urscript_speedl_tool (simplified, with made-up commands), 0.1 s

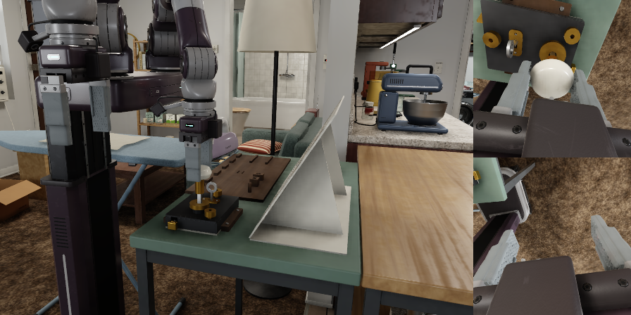R -233 104 565, 1 100 1, -20 1 -98, 94. L -76 229 770, 0 100 1, -29 1 -96, 51. Base. Camera 352, 0 25 97, 100 -1 0

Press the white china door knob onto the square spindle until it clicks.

right: speedl(in_tool([0.000, 0.000, 0.000, 0.00, 0.00, 0.00]), a=5)
right: rq_move(0)
left: speedl(in_tool([0.000, -0.001, 0.018, 0.00, 0.00, 0.00]), a=5)
left: rq_move(142)
set_base([0.000, 0.000, 0.00])
